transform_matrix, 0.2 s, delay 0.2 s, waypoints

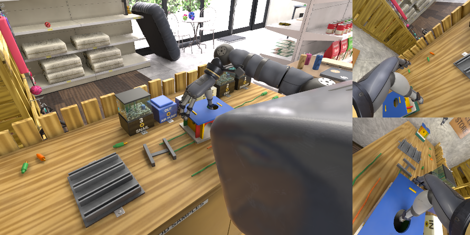R 587 -299 85, 1 3 -100, 9 100 3, 96, tips 15 -12 123, 21 106 124, 4 106 125, -12 107 121, -27 103 103. L 580 340 250, 0 0 -100, -100 0 0, 96, tips 15 12 123, 21 -106 124, 4 -106 125, -13 -107 122, -28 -104 102. Camera 91 129 501, 69 -46 -56, -57 -82 -3
right matrix: -0.996 0.089 0.014 0.587 0.089 0.995 0.032 -0.299 -0.011 0.033 -0.999 0.085; gripper: 0.096; thumb: 0.015 -0.012 0.123; index: 0.021 0.106 0.124; middle: 0.004 0.106 0.125; ring: -0.012 0.107 0.121; little: -0.027 0.103 0.103
left matrix: 0.000 -1.000 0.000 0.580 -1.000 0.000 0.000 0.340 0.000 0.000 -1.000 0.250; gripper: 0.096; thumb: 0.015 0.012 0.123; index: 0.021 -0.106 0.124; middle: 0.004 -0.106 0.125; ring: -0.013 -0.107 0.122; little: -0.028 -0.104 0.102

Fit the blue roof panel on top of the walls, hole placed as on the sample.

right matrix: -0.996 0.087 0.008 0.577 0.087 0.996 0.027 -0.294 -0.006 0.027 -1.000 0.135; index: 0.021 0.107 0.124; middle: 0.004 0.107 0.125; little: -0.028 0.105 0.102
left matrix: 0.000 -1.000 0.000 0.580 -1.000 0.000 0.000 0.339 0.000 0.000 -1.000 0.250
